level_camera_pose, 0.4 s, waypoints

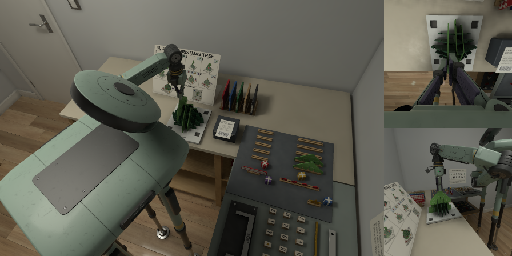R -139 885 949, 0 100 0, 95 0 -33, 2. Base. Camera 1097, -7 77 63, 100 9 0
R465721487500600500595500467002 B500500500

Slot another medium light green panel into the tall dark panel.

R465730487501600500595500467000
